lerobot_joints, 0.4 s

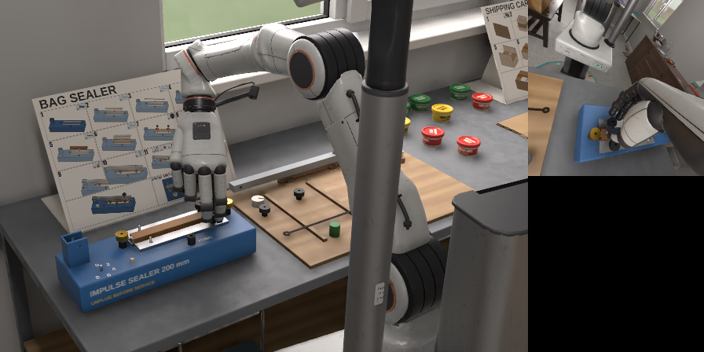R joints -10 31 81 -25 125 165, 529 136 102, -1 0 -100, -93 36 1, 25, tips 22 43 176, 33 89 178, 9 89 177, -14 57 89, -31 56 80. Torso joints 388. Base. Camera -729 631 887, 80 -39 -47, -43 -90 1
{"j1.pos": -10.0, "j2.pos": 31.0, "j3.pos": 81.2, "j4.pos": -25.0, "j5.pos": 124.9, "j6.pos": 165.4, "grip.pos": 18, "thumb_x.pos": 21.5, "thumb_y.pos": 43.5, "thumb_z.pos": 176.3, "index_x.pos": 33.4, "index_y.pos": 89.4, "index_z.pos": 177.8, "middle_x.pos": 9.0, "middle_y.pos": 89.2, "middle_z.pos": 177.3, "ring_x.pos": -13.5, "ring_y.pos": 57.5, "ring_z.pos": 88.9, "little_x.pos": -31.1, "little_y.pos": 56.4, "little_z.pos": 80.1, "t1.pos": 388.4, "forward.pos": 0.0, "left.pos": 0.0, "turn_left.pos": 0.0}

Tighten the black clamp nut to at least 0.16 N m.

{"j1.pos": -12.5, "j2.pos": 32.1, "j3.pos": 79.1, "j4.pos": -33.3, "j5.pos": 129.6, "j6.pos": 154.6, "grip.pos": 18, "thumb_x.pos": 21.7, "thumb_y.pos": 43.3, "thumb_z.pos": 176.3, "index_x.pos": 33.4, "index_y.pos": 89.5, "index_z.pos": 177.8, "middle_x.pos": 9.1, "middle_y.pos": 89.4, "middle_z.pos": 177.4, "ring_x.pos": -13.7, "ring_y.pos": 57.6, "ring_z.pos": 92.9, "little_x.pos": -30.2, "little_y.pos": 56.6, "little_z.pos": 82.7, "t1.pos": 388.4, "forward.pos": 0.1, "left.pos": 0.0, "turn_left.pos": 0.0}
